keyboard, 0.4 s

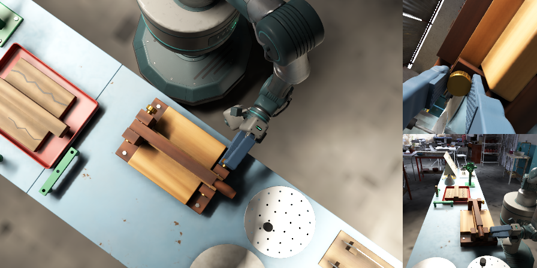R 71 1250 29, -58 0 -82, -22 96 15, 28. Base. Camera 1314, 0 100 9, 100 0 0

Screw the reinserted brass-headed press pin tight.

> d10 r5 s5 k29 l40 x10
